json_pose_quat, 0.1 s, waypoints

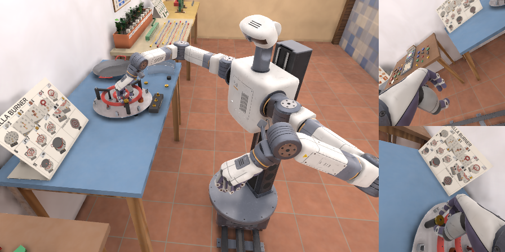R 601 -372 115, 0 0 -100, 100 2 0, 16, tips 15 25 125, 17 67 125, 7 45 70, -10 42 62, -21 41 56. L 420 410 223, 0 -1 -100, -94 34 0, 25, tips 15 -27 124, 24 -67 126, 7 -67 126, -10 -40 66, -21 -40 60. Base. Camera 709 778 819, -30 -72 -63, -92 39 -1
{"right": {"position": [0.601, -0.372, 0.115], "rotation": [0.003, -0.699, -0.715, 0.000], "gripper": 0.016, "thumb": [0.015, 0.025, 0.125], "index": [0.017, 0.067, 0.125], "middle": [0.007, 0.045, 0.070], "ring": [-0.010, 0.042, 0.062], "little": [-0.021, 0.041, 0.056]}, "left": {"position": [0.420, 0.410, 0.223], "rotation": [0.004, 0.574, -0.819, 0.003], "gripper": 0.025, "thumb": [0.015, -0.027, 0.124], "index": [0.024, -0.067, 0.126], "middle": [0.007, -0.067, 0.126], "ring": [-0.010, -0.040, 0.066], "little": [-0.021, -0.040, 0.060]}, "base": [0.000, 0.000, 0.000]}

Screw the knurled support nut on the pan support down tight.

{"right": {"rotation": [0.001, -0.700, -0.714, -0.001], "gripper": 0.007, "thumb": [-0.002, 0.032, 0.125], "index": [0.031, 0.060, 0.125], "middle": [0.007, 0.045, 0.069], "ring": [-0.010, 0.042, 0.061]}, "left": {"position": [0.420, 0.409, 0.223], "thumb": [0.015, -0.026, 0.125], "little": [-0.022, -0.040, 0.059]}}
